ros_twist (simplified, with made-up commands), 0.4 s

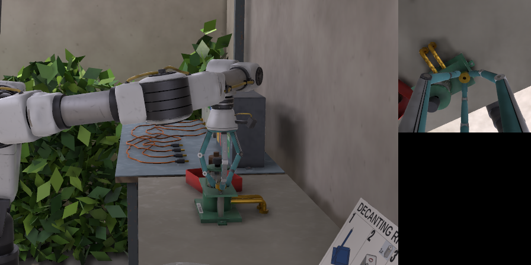R 595 -33 952, 0 0 -100, -90 -44 0, 24, tips 0 -18 199, 15 9 200, -17 10 199. Camera 263 -1552 1377, 17 97 -18, 98 -18 0

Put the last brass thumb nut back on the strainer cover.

twist: {linear: {x: -0.001, y: 0.001, z: -0.005}, angular: {x: 0.00, y: 0.00, z: 0.00}}
gripper: {position: 0.009}
thumb: {thumb_x: 0.000, thumb_y: 0.009, thumb_z: -0.004}
index: {index_x: -0.010, index_y: -0.005, index_z: -0.005}
middle: {middle_x: 0.010, middle_y: -0.005, middle_z: -0.005}
